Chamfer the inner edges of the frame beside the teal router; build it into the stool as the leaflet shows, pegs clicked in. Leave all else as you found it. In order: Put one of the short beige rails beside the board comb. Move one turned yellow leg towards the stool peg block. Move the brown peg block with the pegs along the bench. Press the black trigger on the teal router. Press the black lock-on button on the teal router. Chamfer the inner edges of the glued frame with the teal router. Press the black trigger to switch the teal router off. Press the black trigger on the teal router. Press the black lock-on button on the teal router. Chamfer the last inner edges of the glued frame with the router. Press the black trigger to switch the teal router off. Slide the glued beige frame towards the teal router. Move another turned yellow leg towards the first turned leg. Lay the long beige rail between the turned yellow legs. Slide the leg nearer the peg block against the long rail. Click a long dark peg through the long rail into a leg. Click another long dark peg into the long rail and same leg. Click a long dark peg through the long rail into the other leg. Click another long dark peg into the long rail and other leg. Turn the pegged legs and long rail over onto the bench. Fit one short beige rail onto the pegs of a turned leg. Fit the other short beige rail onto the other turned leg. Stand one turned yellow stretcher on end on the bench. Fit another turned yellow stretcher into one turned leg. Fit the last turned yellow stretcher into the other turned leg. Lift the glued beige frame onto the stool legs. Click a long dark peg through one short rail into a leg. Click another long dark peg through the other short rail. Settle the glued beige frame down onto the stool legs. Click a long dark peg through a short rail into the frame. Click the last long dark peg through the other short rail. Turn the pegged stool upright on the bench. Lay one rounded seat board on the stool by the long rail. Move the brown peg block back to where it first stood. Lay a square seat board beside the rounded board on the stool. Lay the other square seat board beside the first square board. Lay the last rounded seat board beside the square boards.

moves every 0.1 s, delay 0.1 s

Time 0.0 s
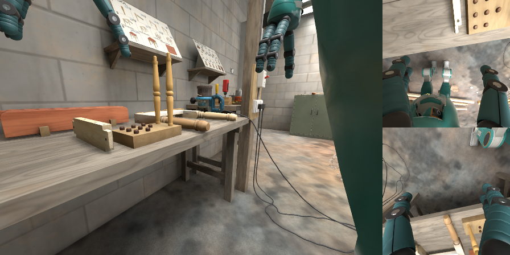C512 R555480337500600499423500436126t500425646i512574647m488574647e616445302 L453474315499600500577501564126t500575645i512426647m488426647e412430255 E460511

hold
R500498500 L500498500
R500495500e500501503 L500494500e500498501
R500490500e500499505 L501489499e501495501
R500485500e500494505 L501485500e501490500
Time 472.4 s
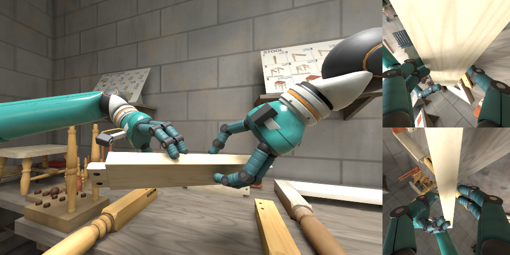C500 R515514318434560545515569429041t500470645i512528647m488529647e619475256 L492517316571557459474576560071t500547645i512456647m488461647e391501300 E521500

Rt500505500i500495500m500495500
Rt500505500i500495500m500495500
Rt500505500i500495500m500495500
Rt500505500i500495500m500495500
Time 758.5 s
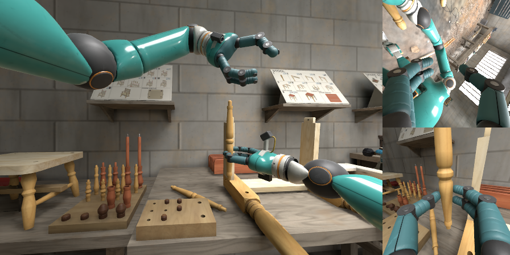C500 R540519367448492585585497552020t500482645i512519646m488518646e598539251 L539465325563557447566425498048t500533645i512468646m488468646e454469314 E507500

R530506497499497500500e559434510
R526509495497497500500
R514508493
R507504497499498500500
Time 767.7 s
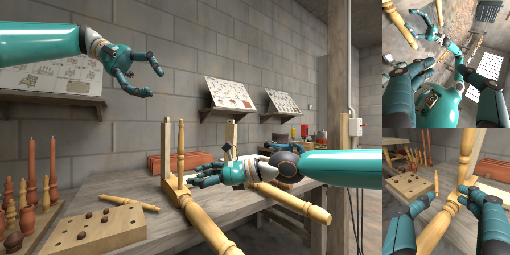C500 R507534355415526547545488588042t500470646i512529646m488529647e616510286 L473469342584553492554416506042t500530645i512471646m488470646e411475284 E485500

R501485473511492484500 L445512512516497501500
R500482480515493488500 L445511510517497504500
R499480487518494491500 L445510509518498506500
R497478494520496495500 L445509507518499509500
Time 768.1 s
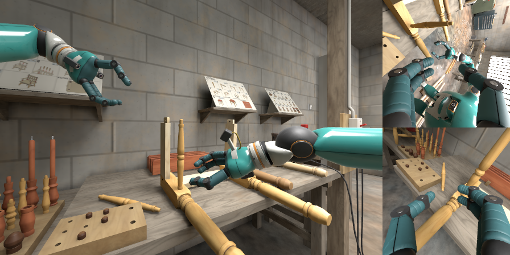C500 R507527344418537544530462588042t500470646i512529646m488529647e620506284 L449475347582556510557419486046t500532646i512469646m488469647e399478277 E485500

R497476501521498498500 L446507506518499512500
R498477507521501501500 L449503506517500517500
R499478511521503503500 L454499507516500521500
R500483511517503503500 L468495507512501519500
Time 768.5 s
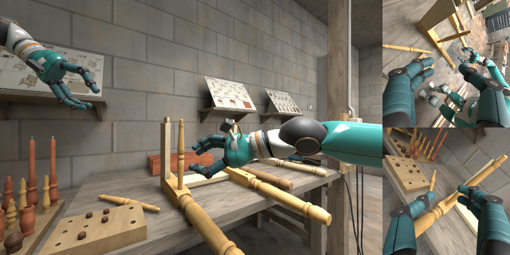C500 R506517345419524553528436572042t500470646i512529646m488529647e620510281 L425477351569567526572439467046t500532646i512469646m488469647e391475271 E485500

R500487509513503503500 L482492506508501515500
R500493505507502502500 L492495504504500509500
R500498501502501501500
R500500500 L500500500500500501500
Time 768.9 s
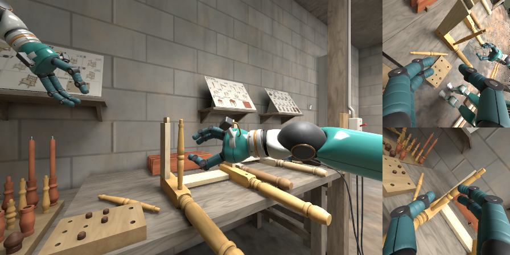C500 R506512349420512559532426559042t500470646i512529646m488529647e617518279 L417475353556576533581457461046t500532646i512469646m488469647e390470270 E485500

hold
hold
hold
L501501500
hold
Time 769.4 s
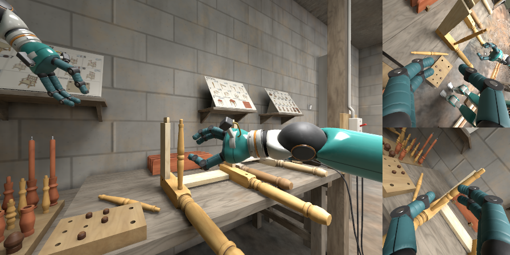C500 R506512349420512559533426559042t500470646i512529646m488529647e617519278 L417475353556576533582458461046t500532646i512469646m488469647e390469270 E485500

hold
hold
B501498499
B503494496
L501500501 B506488492
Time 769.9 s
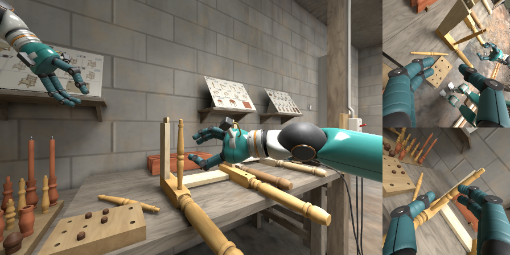C500 R506512349420512559533426559042t500470646i512529646m488529647e617519278 L417475353556576533582458461046t500532646i512469646m488469647e390470270 E485500

B510481488
B513475485
B515471482
B516468480
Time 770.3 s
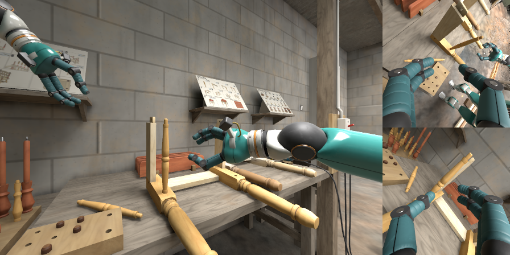C500 R506512349420512559533426559042t500470646i512529646m488529647e615519278 L418475353556576533582458461046t500532646i512469646m488469647e388470268 E485500

B517466478
B516467479
B516468480
B515470481
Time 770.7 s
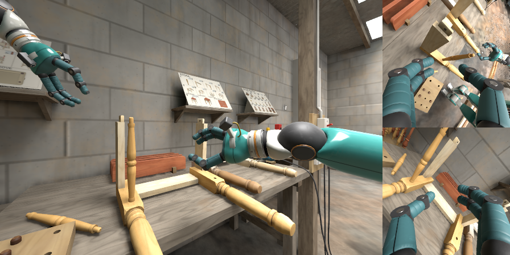C500 R506512349420512559533426559042t500470646i512529646m488529647e615518278 L418475353556576533582458461046t500532646i512469646m488469647e388469268 E485500

B513474483
B510480487
B507486491
B504491495
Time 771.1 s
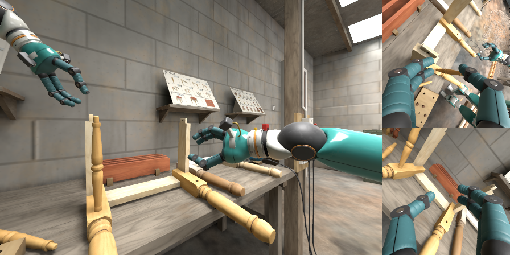C500 R506512349420512559533426559042t500470646i512529646m488529647e616518278 L418475353555576533582458461046t500532646i512469646m488469647e389469269 E485500

hold
hold
hold
hold
